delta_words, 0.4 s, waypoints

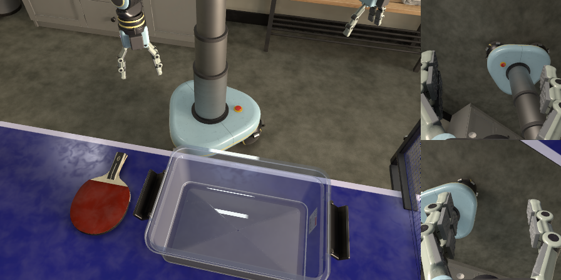R -189 670 749, 1 100 -9, -95 -2 -31, 80. L 484 679 971, 0 100 0, -84 0 -55, 104. Camera 885, 1 79 61, 100 -1 0

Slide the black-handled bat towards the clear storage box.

R left 64 down 7 near 144 tipnear 10 cw 25 tipright 2 L right 0
